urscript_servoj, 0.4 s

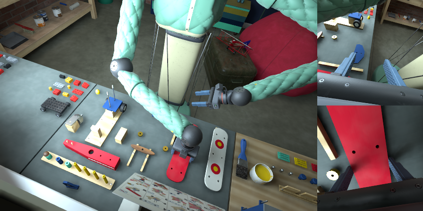R joints 42 -1 -68 74 38 -92 67, 686 243 13, 0 0 -100, 5 100 0, 84. L joints 49 77 -92 129 -53 27 -88, 441 218 180, 0 -87 -50, -100 0 0, 68. Torso joints 839. Base. Camera 1080 187 854, -60 -15 -78, -35 93 9
servoj([0.7267, -0.0131, -1.1909, 1.2981, 0.6578, -1.6103, 1.1714]) # right
rq_move(60) # right
servoj([0.8535, 1.3429, -1.6085, 2.2444, -0.9332, 0.4627, -1.5272]) # left
rq_move(98) # left
set_torso([0.839])
set_base([0.000, 0.000, 0.0000])

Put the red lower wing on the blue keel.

servoj([0.7673, -0.0013, -1.1668, 1.3960, 0.6970, -1.7113, 1.2104]) # right
rq_move(82) # right
servoj([0.8711, 1.4449, -1.5531, 2.2800, -0.8543, 0.5466, -1.5632]) # left
set_base([0.000, 0.000, -0.0002])
